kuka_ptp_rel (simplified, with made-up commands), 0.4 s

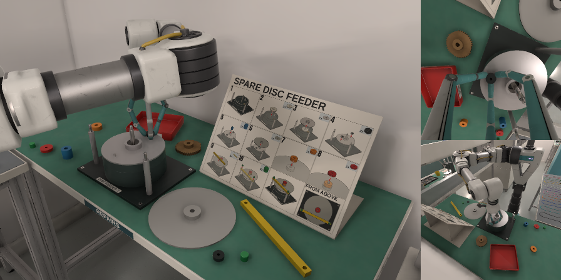R joints 97 31 -99 88 -85 84 65, 547 -61 101, 0 0 -100, -99 15 0, 19, tips 0 -16 199, 14 9 199, -14 8 199. Torso joints 370. Base. Camera -64 -774 627, 67 54 -51, 62 -78 0

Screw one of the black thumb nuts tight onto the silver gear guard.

PTP_REL {A1 0.52, A2 0.09, A3 -0.81, A4 0.18, A5 0.45, A6 -0.62, A7 48.04}
GRIP(4.9)
